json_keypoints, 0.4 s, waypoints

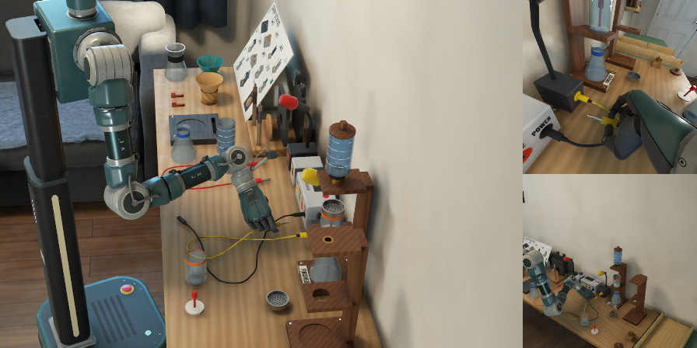R 433 -376 802, 42 -16 -89, -28 -96 4, 1, tips 17 34 106, 20 57 108, 6 43 65, -10 40 58, -21 40 52. Base. Camera -358 -1776 2175, 38 71 -59, 90 -44 4
{"arm": {"points": [382.3, -356.8, 909.3, 435.5, -365.4, 801.6, 429.6, -386.0, 802.5], "thumb": [17.2, 33.9, 106.4], "index": [19.6, 57.4, 108.0], "middle": [6.2, 43.4, 64.7], "ring": [-10.0, 40.3, 57.8], "little": [-21.2, 40.1, 52.0]}, "base": [0.0, 0.0, 0.000]}

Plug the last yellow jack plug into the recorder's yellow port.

{"arm": {"points": [421.2, -273.8, 915.0, 472.0, -284.1, 806.3, 465.7, -303.0, 807.0], "thumb": [18.6, 40.5, 103.1], "index": [20.3, 50.0, 104.5], "middle": [6.2, 43.8, 63.6], "ring": [-10.4, 41.0, 57.5], "little": [-21.1, 40.9, 51.1]}}
